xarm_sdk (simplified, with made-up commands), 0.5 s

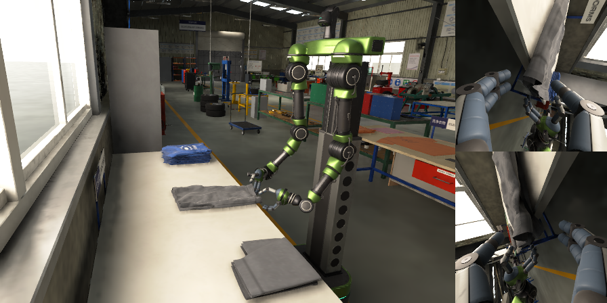R 382 -98 22, 66 64 -39, -28 -26 -92, 89, tips 0 -54 146, 12 52 147, -12 53 147. L 384 71 18, 67 -64 -38, 28 -26 92, 65, tips 0 42 146, 12 -40 147, -12 -41 147. Base. Camera 1069 1465 746, -30 -91 -28, -95 31 3
right.set_servo_cartesian([382.1, -97.8, 21.8, -112.7, 0.4, -46.1])
right.set_gripper_position(601)
right.move_thumb(0.0, -53.7, 145.8)
right.move_index(11.5, 52.4, 146.8)
right.move_middle(-11.5, 52.5, 147.0)
left.set_servo_cartesian([383.6, 71.3, 18.2, 112.4, 0.3, 46.2])
left.set_gripper_position(439)
left.move_thumb(0.0, 41.8, 145.8)
left.move_index(11.5, -40.5, 146.7)
left.move_middle(-11.5, -40.5, 146.7)
base.move(0.0, 0.0, 0.0)

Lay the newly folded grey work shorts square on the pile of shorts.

right.set_servo_cartesian([401.6, -69.8, 18.9, -112.7, 0.4, -46.1])
right.set_gripper_position(605)
right.move_thumb(0.0, -54.0, 145.7)
right.move_index(11.5, 52.8, 146.8)
right.move_middle(-11.5, 52.9, 147.0)
left.set_servo_cartesian([402.4, 52.2, 15.3, 112.4, 0.3, 46.2])
left.set_gripper_position(443)
left.move_thumb(0.0, 41.3, 145.8)
left.move_index(11.5, -40.1, 146.8)
left.move_middle(-11.5, -40.2, 146.7)
base.move(0.1, 0.1, 0.0)
